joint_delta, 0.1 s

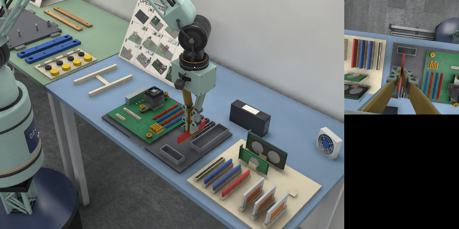R joints 13 35 105 -1 40 -58, 762 -174 889, 1 -1 -100, -71 70 -2, 6. Torso joints 20. Base. Camera 700 -1223 1744, 0 79 -61, 100 1 1

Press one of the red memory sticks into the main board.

R470480540511489521494 B500500500
